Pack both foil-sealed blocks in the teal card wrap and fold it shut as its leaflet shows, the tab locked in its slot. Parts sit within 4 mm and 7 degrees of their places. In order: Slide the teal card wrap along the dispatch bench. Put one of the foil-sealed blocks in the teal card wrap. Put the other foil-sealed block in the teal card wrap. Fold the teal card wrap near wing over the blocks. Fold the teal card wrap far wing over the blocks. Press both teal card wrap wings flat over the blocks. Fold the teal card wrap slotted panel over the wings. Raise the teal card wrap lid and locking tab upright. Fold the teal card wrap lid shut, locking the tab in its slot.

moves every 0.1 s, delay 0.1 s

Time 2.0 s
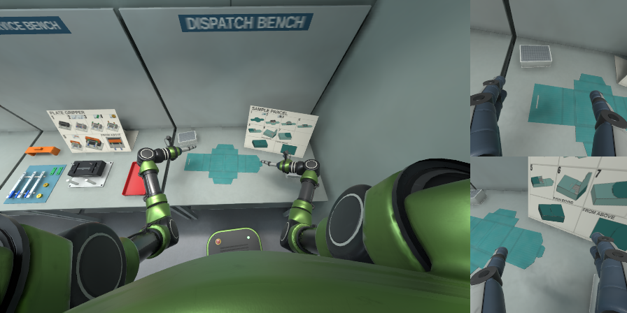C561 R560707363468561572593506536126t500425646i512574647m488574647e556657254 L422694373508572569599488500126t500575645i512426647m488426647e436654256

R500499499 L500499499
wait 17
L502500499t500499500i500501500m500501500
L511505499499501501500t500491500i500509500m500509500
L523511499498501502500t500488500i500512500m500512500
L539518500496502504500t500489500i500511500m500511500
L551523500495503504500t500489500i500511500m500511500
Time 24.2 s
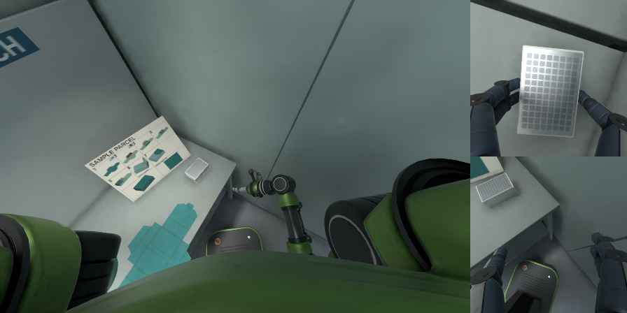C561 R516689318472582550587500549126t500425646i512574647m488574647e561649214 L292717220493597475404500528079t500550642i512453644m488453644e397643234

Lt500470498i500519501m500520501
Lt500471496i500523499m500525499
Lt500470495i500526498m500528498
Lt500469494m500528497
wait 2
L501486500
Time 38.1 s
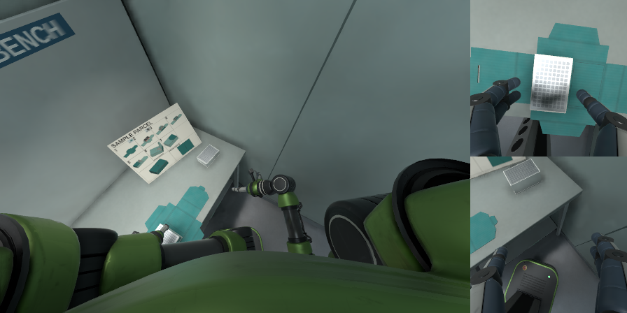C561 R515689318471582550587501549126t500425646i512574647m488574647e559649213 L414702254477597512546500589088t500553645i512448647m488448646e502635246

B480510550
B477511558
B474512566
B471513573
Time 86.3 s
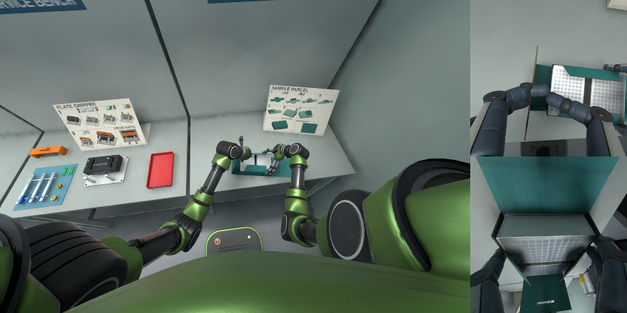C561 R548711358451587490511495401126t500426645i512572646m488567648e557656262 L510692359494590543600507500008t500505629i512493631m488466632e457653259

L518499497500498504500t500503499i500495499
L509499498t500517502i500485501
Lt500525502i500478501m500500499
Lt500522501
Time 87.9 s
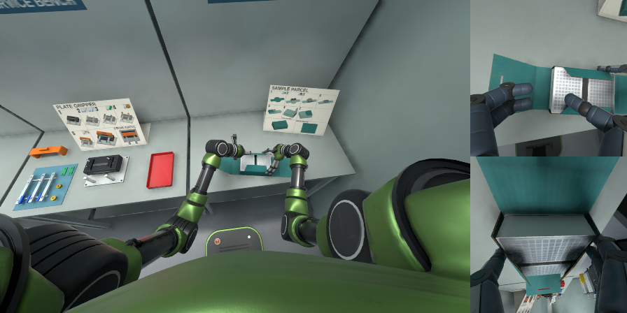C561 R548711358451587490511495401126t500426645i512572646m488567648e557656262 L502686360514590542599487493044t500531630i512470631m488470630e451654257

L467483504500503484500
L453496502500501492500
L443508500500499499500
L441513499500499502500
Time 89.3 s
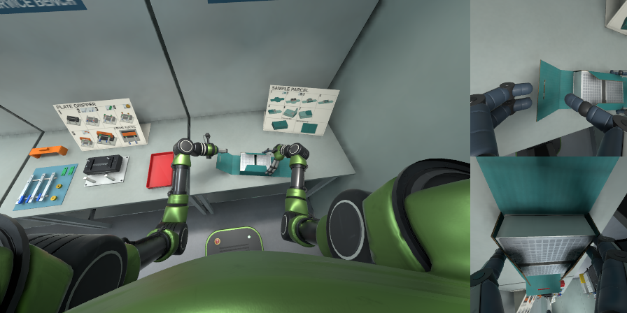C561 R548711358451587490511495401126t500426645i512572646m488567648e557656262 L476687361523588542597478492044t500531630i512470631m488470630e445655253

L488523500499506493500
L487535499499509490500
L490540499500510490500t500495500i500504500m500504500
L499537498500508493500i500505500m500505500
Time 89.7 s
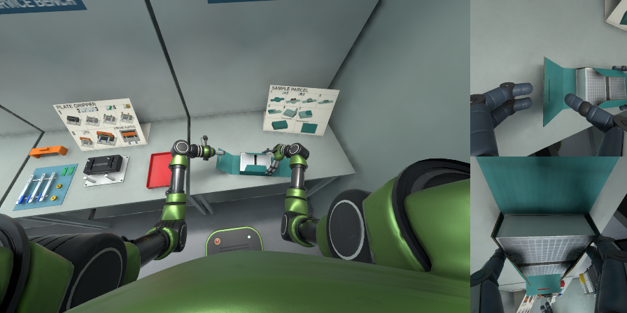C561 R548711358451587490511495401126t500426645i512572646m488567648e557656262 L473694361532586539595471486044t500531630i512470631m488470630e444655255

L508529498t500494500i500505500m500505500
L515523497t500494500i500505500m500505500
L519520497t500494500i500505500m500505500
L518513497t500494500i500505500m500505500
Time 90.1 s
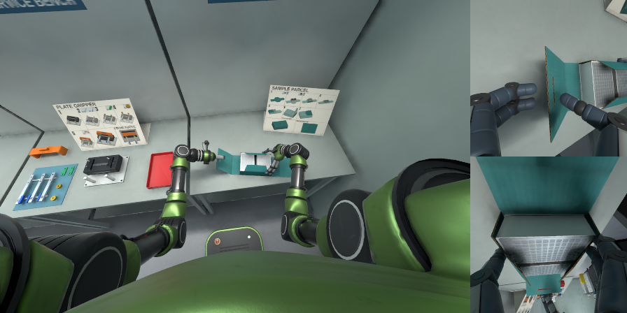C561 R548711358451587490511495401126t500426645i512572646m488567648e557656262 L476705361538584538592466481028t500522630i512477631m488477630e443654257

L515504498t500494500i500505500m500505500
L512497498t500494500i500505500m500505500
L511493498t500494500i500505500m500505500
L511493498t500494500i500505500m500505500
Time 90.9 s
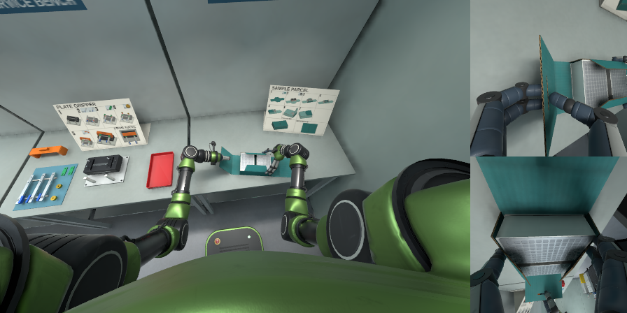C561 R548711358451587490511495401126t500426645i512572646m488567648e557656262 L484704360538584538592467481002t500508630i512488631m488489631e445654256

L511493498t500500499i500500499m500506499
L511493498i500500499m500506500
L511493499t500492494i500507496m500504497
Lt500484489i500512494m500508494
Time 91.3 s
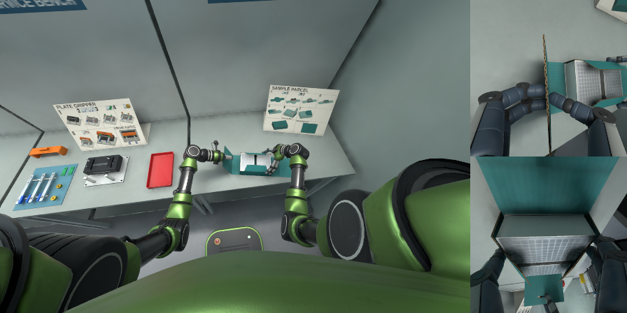C561 R548711358451587490511495401126t500426645i512572646m488567648e557656262 L488702360538584538592467481000t500508630i512489631m488493631e446654256

L506496498t500480484i500515491m500512490
L508494498500498503500t500482486m500513491
L513490498500497507500
L520486497501495511500m500514490
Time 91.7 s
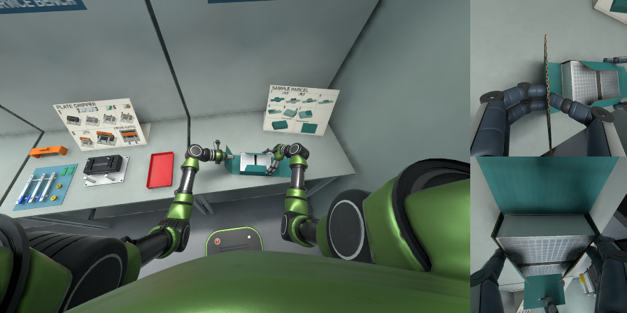C561 R548711358451587490511495401126t500426645i512572646m488567648e557656262 L490700360535586538594469483000t500505629i512490630m488492630e447655255

L525484497501494513500
L528482497501493515500
L531482497501493516500
L533483497501492518500
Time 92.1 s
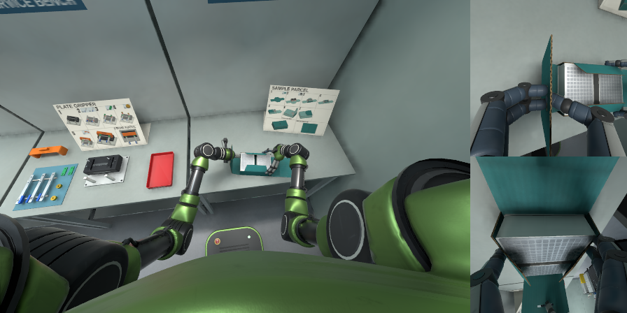C561 R548711358451587491511495401126t500426645i512572646m488567648e557656262 L497696360520589540598483489000t500505629i512491630m488491630e449655255

L536485497501491519500
L540489496501491518500
L543493496501491516500
L541498496501493512500
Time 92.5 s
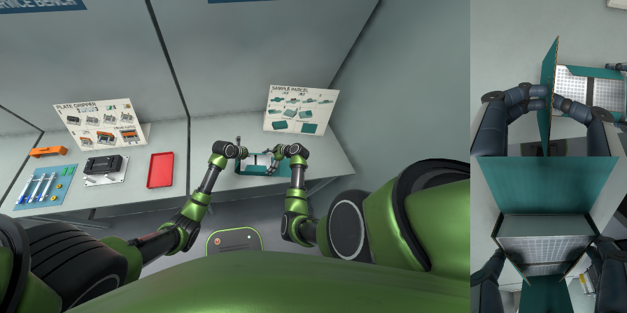C561 R548711358451587490511495401126t500426645i512572646m488567648e557656262 L509692359494591542600507499000t500505629i512491630m488489630e457653259

L535500496501495508500t500487490i500510494m500514493
L523502497501497504500t500495497i500503498m500506498
L512502497t500501500i500499500m500501500
Lt500502499i500497500m500499500
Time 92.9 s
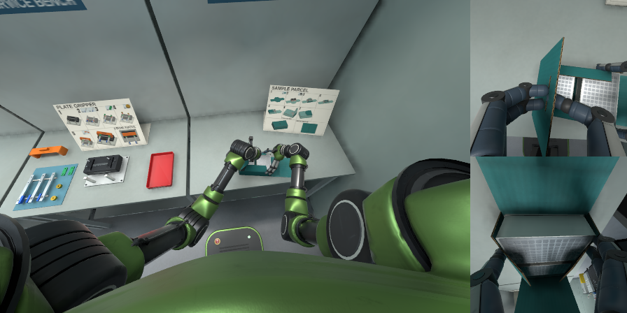C561 R547711358451587490511495401126t500426645i512572646m488567648e557656262 L518692359485589542599515503001t500507630i512491630m488487631e462651263

Lt500502499i500496500m500499499
Lt500503499i500495500m500498499
Lt500515499i500488500m500489499
Lt500524500i500481501m500478501
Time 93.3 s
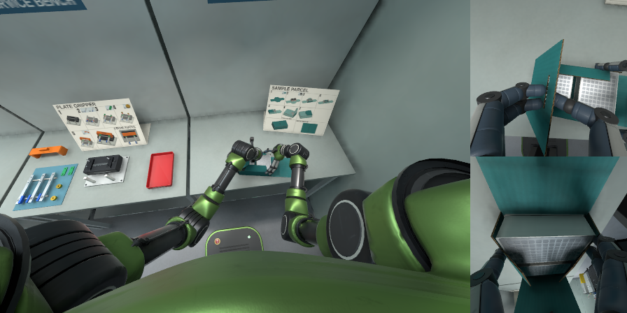C561 R548711358451587490511495401126t500426645i512572646m488567648e557656262 L518692358485589542599515503012t500513629i512485630m488482630e462651262

Lt500519500i500485501m500483502
Lt500509500m500491501
Lt500502500m500498501
hold
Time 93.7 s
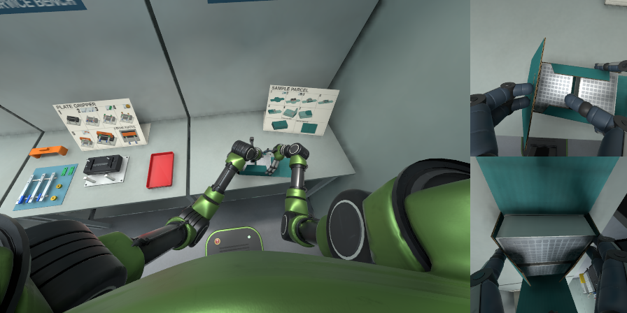C561 R547711358451587490511495401126t500426645i512572646m488567648e557656262 L518692358485589542599514503045t500531629i512471631m488466632e462651262

L497499499
L487498500500501496500m500501500
L474497501500503493500
L463496502500505489500
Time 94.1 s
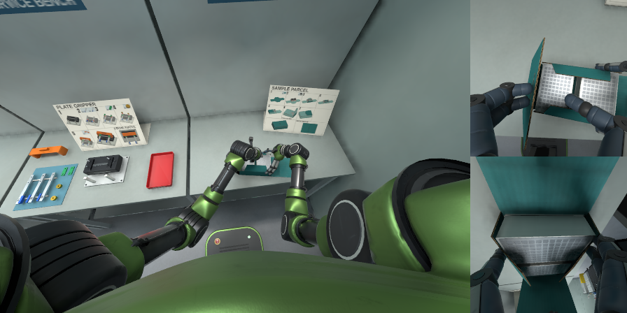C561 R547711358451586490511495401126t500426645i512572646m488567648e557656262 L515692359488590542599512502046t500531629i512470631m488466632e460652261

L458494502499506486500
L463486503499506482500m500501498
L470479504500506479500m500503498
L476473505500506477500m500503499
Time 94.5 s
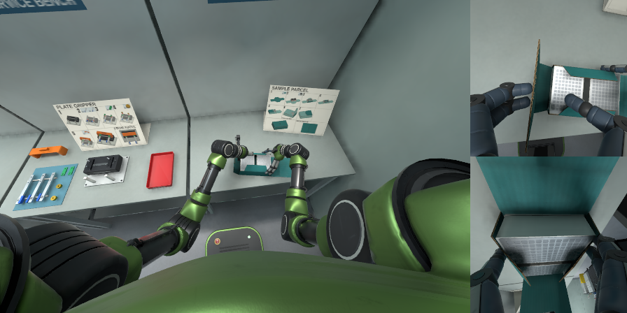C561 R548711358451587490511495401126t500426645i512572646m488567648e557656262 L504688360508591542600494496045t500531629i512470631m488468631e453654257

L476473505500505478500
L465483504500503485500
L452496501
L443508499500499499500
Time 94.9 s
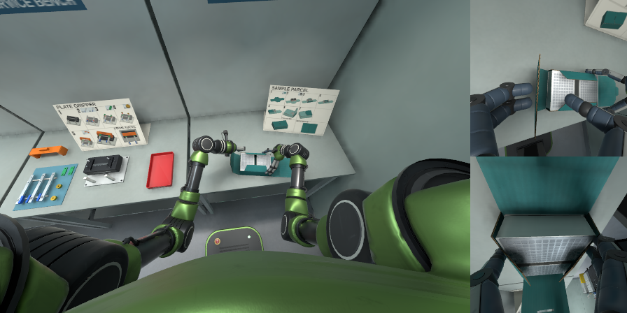C561 R548711358451587490511495401126t500426645i512572646m488567648e557656262 L496682361526587541597475491044t500531629i512470631m488470631e449654257

L441513498500499502500
L451513499500498503500
L463511499500498504500
L479507499
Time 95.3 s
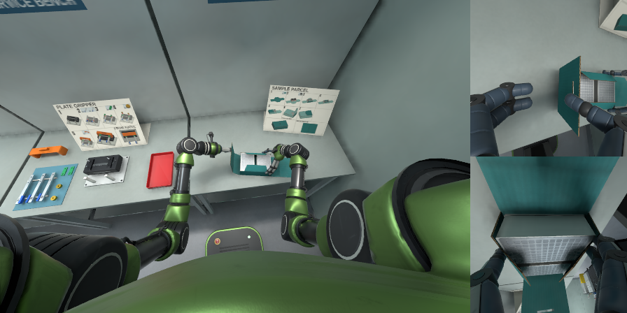C561 R548711358451587490511495401126t500426645i512572646m488567648e557656262 L478686361524588542597476493044t500531629i512470631m488470631e445655254

hold
hold
hold
hold
L502512499500501498500
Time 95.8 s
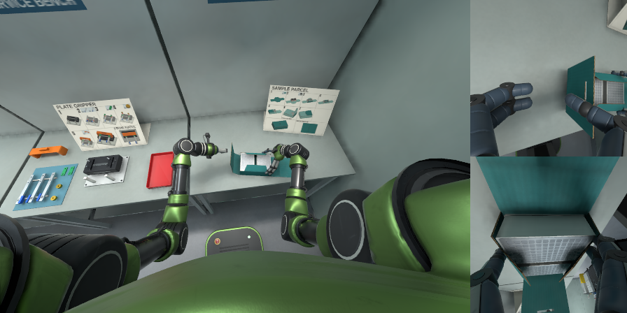C561 R548711358451587490511495401126t500426645i512572646m488567648e557656262 L475687361522588542597478494044t500531629i512470631m488470631e445655253

L505526499500502496500
L509544499500504493500
L514551500501505490500
L522548500501507486500
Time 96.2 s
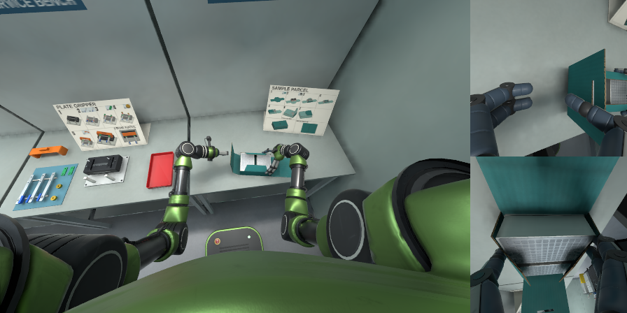C561 R548711358451587490511495401126t500426645i512572646m488567648e557656262 L477696361528587541596474491044t500531629i512470631m488470631e445655253

L529538500501508482500
L534528499501509480500
L535522499501510478500
L535519499501509479500
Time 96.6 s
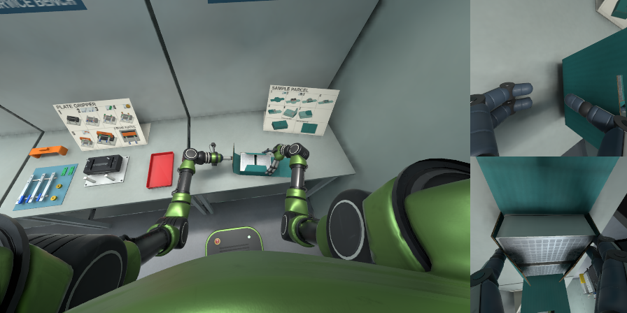C561 R548711358451587490511495401126t500426645i512572646m488567648e557656262 L487708361547580538588456482044t500531629i512470631m488470631e445654258

L534516499501508481500
L535510498501506487500
L536504497
L534498496
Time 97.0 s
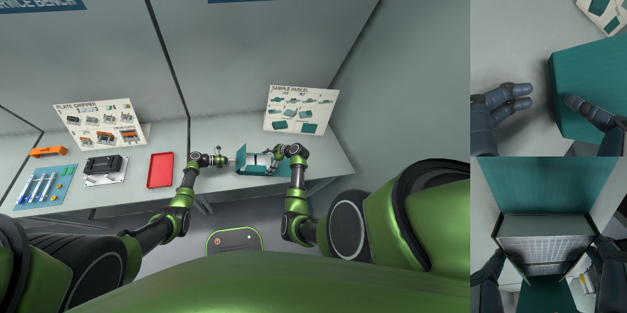C561 R548711358451587490511495401126t500426645i512572646m488567648e557656262 L499713361565568534576440475044t500531629i512470631m488470631e446651266

L530495497500500500500
L527494496500498505500
L525495494500495510500t500501501
L520499494499493514500
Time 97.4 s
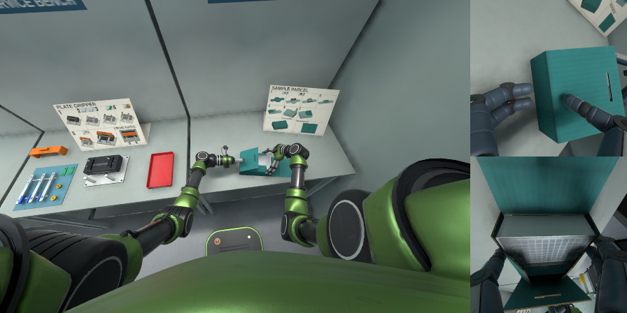C561 R548711358451587490511495401126t500426645i512572646m488567648e557656262 L508711361564569534577441475041t500528627i512470631m488470631e448651267

L515503496499492516500t500504503
L510504499500492516500
L507504500500493515500t500503502
L505503500501495511500
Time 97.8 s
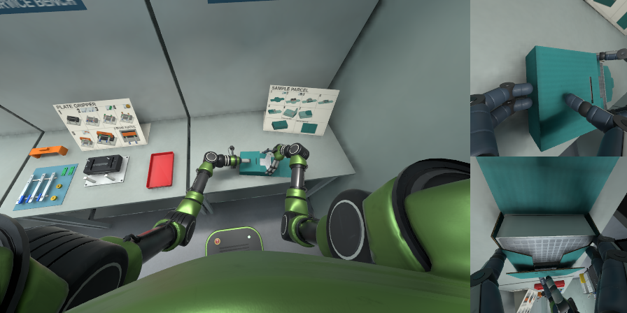C561 R548711358451587490511495401126t500426645i512572647m488567648e557656262 L513712360549579538587455482044t500531630i512470631m488470631e450653261

hold
Lt500502501i500501500
L500500500500499501500t500498499i500503499m500503499
Lt500497499
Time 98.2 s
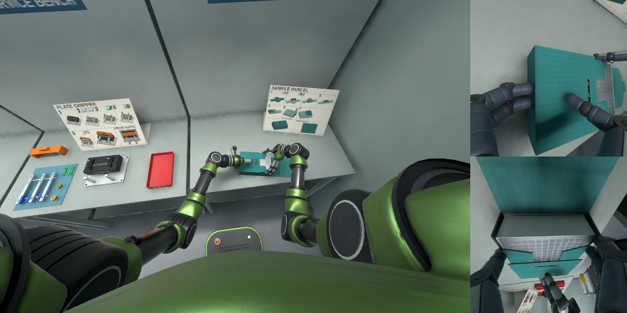C561 R548711358451587490511495401126t500426645i512572646m488567648e557656262 L514713360541582540591461485046t500533631i512471631m488469631e451653260

hold
Lt500497499m500504499
Lt500496498i500503500m500505499
Ri500485504
Rt500510504i500487504m500494502
Rt500504502i500495502m500501500
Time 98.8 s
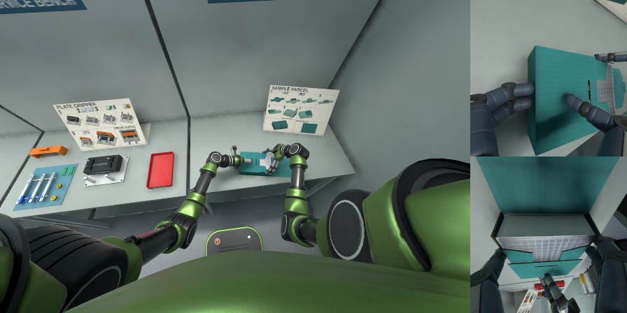C561 R548711358451587490511495401126t500426645i512572646m488567648e557656262 L513713360541582540591462485042t500530629i512472630m488470631e452653260

Rt500500502i500500501m500505499
Rt500499501i500501500m500506498
hold
Rt500501500
hold
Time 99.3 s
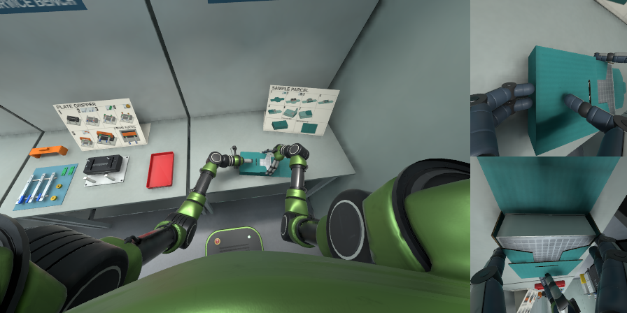C561 R548711358451587491510496401126t500423645i512575646m488573647e557656261 L514713360541582540591462485041t500530628i512472630m488470631e452653260

Ri500498501
R503494499t500502501
R508483499 Lt500499500
R515472499501499499500 Li500501499m500503499
R521464499502497498500 Lt500500501
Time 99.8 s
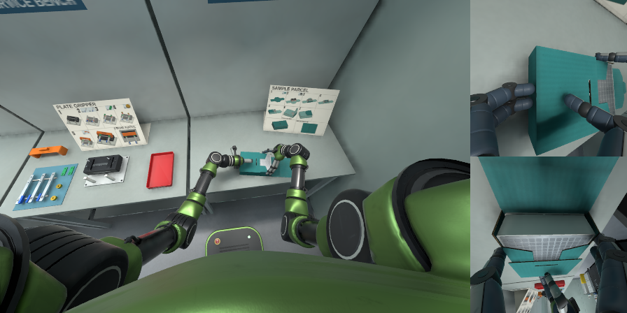C561 R548710358451587491511496401126t500424645i512574646m488574646e557656261 L514713360541582540591462485040t500530628i512473630m488471631e452653260

R523468499504494496500 Lt500501501m500502500
R523479499506490494500t500499500 Li500500501
R521491500507487492500t500508500i500492500m500491500 Li500499501m500501500
R520498501508486491500t500512500i500488500m500487500
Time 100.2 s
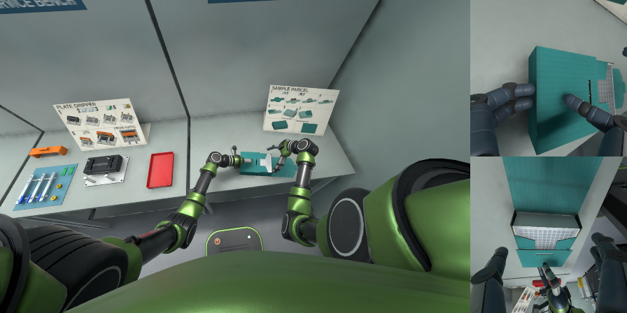C561 R555700358454589492516499401126t500425646i512574647m488574646e558656262 L514713360541582540591461485040t500530629i512473630m488471631e452653260

R520501501509485491500i500489499m500488500
R519502501510485491500t500509499i500490499m500489500 Lt500502501
R519503500510485490500t500510499i500489500m500488500
R519503500510485490500t500511499i500488500m500488500
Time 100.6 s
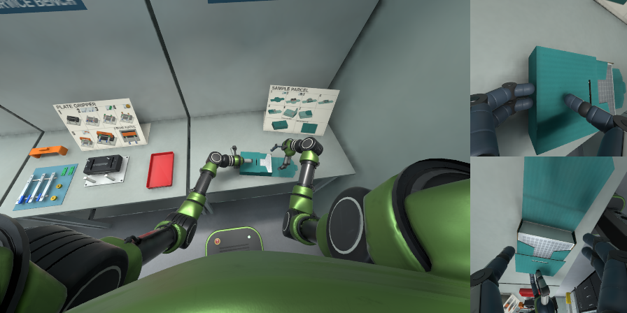C561 R562700358464593494532506405103t500438646i512559646m488559647e559655263 L514713360541582540591461485041t500530629i512473631m488471631e452653260

R519503500509485490500t500511500i500487500m500488499 Lt500501500
R519503500509485490500t500512496i500488495m500488493
R519503500509485490500t500513492i500488489m500488488
R519503500509485491500t500514485i500488485m500488486
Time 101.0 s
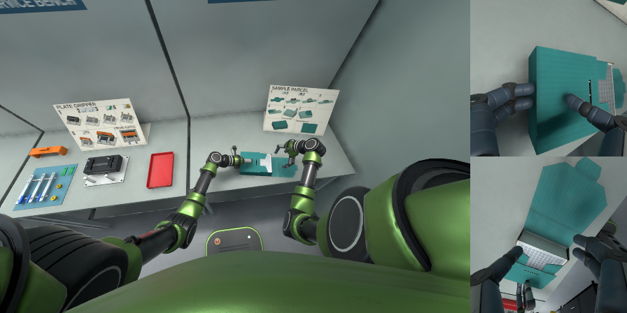C561 R569702359477597500550512414068t500455643i512541644m488540642e560655263 L514713360541582540591462485042t500531629i512473631m488471631e452653260

R518503500509485491500t500510491i500494494m500497497
R519502500509485491500t500507498i500497500m500497499
R519503500510485490500t500501497i500498497m500498497
R519503500510485490500t500504498i500497498m500497498
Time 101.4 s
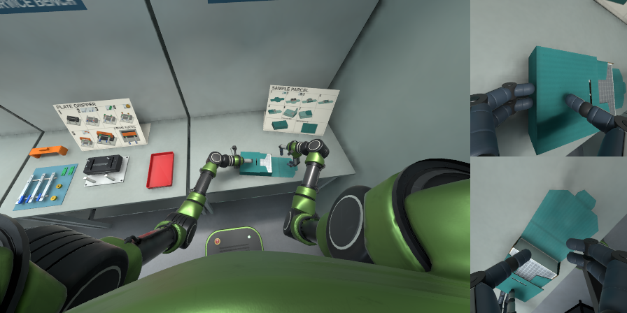C561 R576703360486599507565515425047t500468634i512533635m488533635e560655263 L514713360541582540591462485042t500531629i512473631m488471631e452653260

R518503500509485490500t500512494i500491497m500492498
R519503500509485490500t500500498i500500498m500499498
R519503500509485490500t500497499i500501498
R519503500509485491500m500503499
